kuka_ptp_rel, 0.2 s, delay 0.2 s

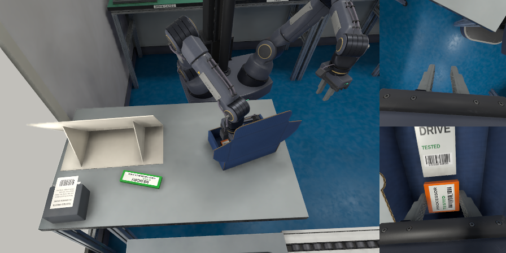R joints -11 31 2 97 -24 60 -69, 472 -155 33, 0 -1 -100, 100 8 0, 59. L joints 32 19 53 89 -33 88 -60, 437 233 176, 0 0 -100, -100 -8 0, 30. Torso joints 431. Base. Camera 946 -422 891, -58 13 -81, 26 96 -4

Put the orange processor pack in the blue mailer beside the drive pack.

R: GRIP(76.2)
